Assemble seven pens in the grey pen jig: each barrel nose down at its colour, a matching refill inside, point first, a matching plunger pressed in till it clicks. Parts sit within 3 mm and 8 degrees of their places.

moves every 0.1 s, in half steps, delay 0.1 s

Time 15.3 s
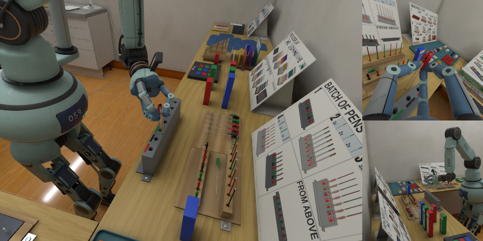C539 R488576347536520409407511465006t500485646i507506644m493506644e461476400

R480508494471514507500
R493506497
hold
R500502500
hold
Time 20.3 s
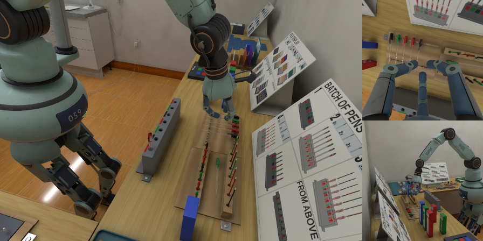C539 R540594374528595513453525416022t500481647i516509647m484510646e456473381

R548556522498450533500
R532558515496470519500
R519552510
R508532506500500500500
R502512501
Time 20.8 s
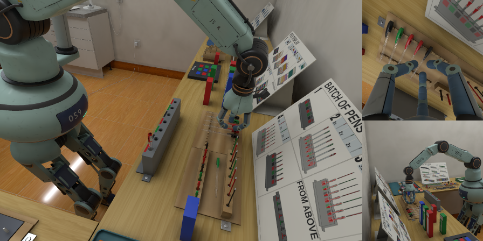C539 R549608379504599517476517404022t500481647i516509647m484510646e473498381

hold
hold
hold
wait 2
R500520498
R498540499
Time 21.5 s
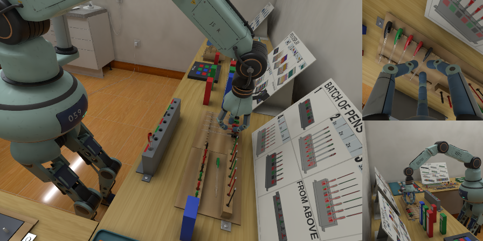C539 R549609379504598517475517405022t500481647i516509647m484510646e474500381

R498540499
R498532499
R500526500
R500526500
R500516500
